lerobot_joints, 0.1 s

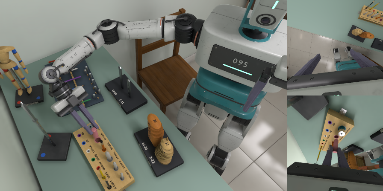R joints 74 67 -74 62 -54 86 91, 510 -394 124, 11 67 -74, -99 15 -1, 20. L joints 152 28 -111 93 143 -100 59, 349 128 418, 0 0 -100, 0 -100 0, 128. Torso joints 357. Base. Camera 761 -12 884, -52 -31 -80, -51 86 0
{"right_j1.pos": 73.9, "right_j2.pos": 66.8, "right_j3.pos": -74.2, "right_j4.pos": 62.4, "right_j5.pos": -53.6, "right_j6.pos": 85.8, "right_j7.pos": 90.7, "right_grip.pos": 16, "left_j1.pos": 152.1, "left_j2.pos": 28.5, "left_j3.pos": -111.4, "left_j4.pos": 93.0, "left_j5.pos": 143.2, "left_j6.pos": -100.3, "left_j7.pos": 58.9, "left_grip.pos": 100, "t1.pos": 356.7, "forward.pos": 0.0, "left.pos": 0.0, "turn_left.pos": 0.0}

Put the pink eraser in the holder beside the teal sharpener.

{"right_j1.pos": 71.7, "right_j2.pos": 66.4, "right_j3.pos": -75.1, "right_j4.pos": 61.0, "right_j5.pos": -50.7, "right_j6.pos": 83.9, "right_j7.pos": 88.7, "right_grip.pos": 12, "left_j1.pos": 152.1, "left_j2.pos": 28.5, "left_j3.pos": -111.5, "left_j4.pos": 93.1, "left_j5.pos": 143.2, "left_j6.pos": -100.3, "left_j7.pos": 58.9, "left_grip.pos": 100, "t1.pos": 357.0, "forward.pos": 0.0, "left.pos": 0.0, "turn_left.pos": 0.0}
